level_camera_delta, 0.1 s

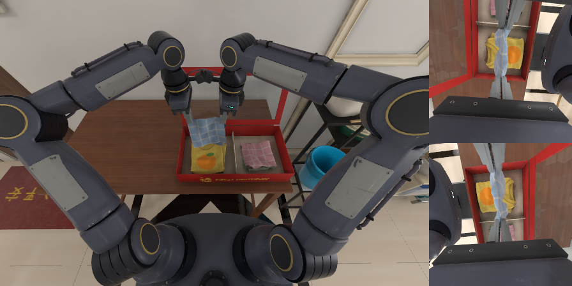R 29 402 388, -13 99 0, 0 0 100, 3. L -86 400 388, 11 99 0, 0 0 -100, 2. Base. Head 0 54. Camera 650, 0 81 58, 100 0 0

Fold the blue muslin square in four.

R518500504500500500497 L518501504500500500498 B500500500 E500500
